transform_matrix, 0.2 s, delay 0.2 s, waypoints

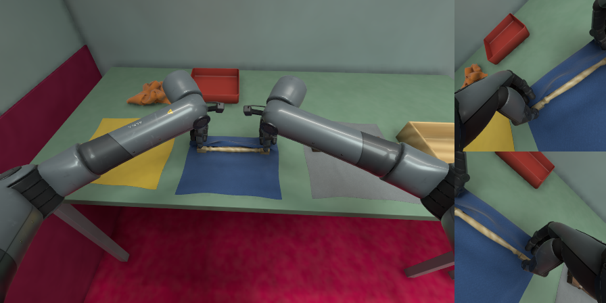R 595 -121 42, -27 2 -96, 96 -5 -27, 20, tips 17 28 124, 25 65 124, 6 65 124, -14 66 121. L 604 85 48, -26 0 -96, -96 4 26, 21, tips 17 -28 124, 25 -65 125, 6 -65 125, -14 -65 121. Base. Head 0 49. Camera 128 0 536, 66 0 -75, 0 -100 0
right matrix: 0.048 0.963 -0.265 0.595 0.999 -0.046 0.016 -0.121 0.004 -0.266 -0.964 0.042; gripper: 0.020; thumb: 0.017 0.028 0.124; index: 0.025 0.065 0.124; middle: 0.006 0.065 0.124; ring: -0.014 0.066 0.121
left matrix: -0.037 -0.964 -0.264 0.604 -0.999 0.038 0.000 0.085 0.010 0.264 -0.965 0.048; gripper: 0.021; thumb: 0.017 -0.028 0.124; index: 0.025 -0.065 0.125; middle: 0.006 -0.065 0.125; ring: -0.014 -0.065 0.121
base: 0.000 0.000 0.000
head: 0.002 0.849

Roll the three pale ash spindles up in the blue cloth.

right matrix: 0.049 0.964 -0.261 0.595 0.999 -0.046 0.017 -0.121 0.004 -0.261 -0.965 0.042; gripper: 0.021; index: 0.026 0.065 0.125
left matrix: -0.036 -0.964 -0.264 0.604 -0.999 0.038 0.000 0.085 0.010 0.264 -0.965 0.047; thumb: 0.017 -0.027 0.124
base: 0.000 0.000 0.001
head: 0.003 0.848
